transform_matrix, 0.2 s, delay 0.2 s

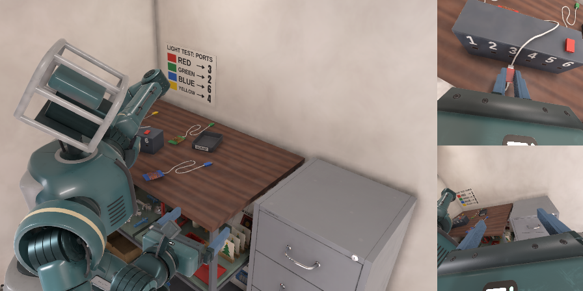R 345 -204 304, 49 87 -7, 87 -49 -2, 110. L -44 588 56, 27 67 -69, 93 -38 -1, 17. Base. Camera 371 -824 842, 1 87 -49, 100 0 3
right matrix: 0.052 0.869 0.491 0.345 0.051 -0.494 0.868 -0.204 0.997 -0.020 -0.070 0.304; gripper: 0.110
left matrix: 0.267 0.926 0.268 -0.044 0.641 -0.378 0.668 0.588 0.720 -0.007 -0.694 0.056; gripper: 0.017
base: 0.000 0.000 0.000

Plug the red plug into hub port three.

left matrix: 0.272 0.923 0.273 -0.054 0.639 -0.386 0.666 0.605 0.720 -0.007 -0.694 0.050; gripper: 0.000
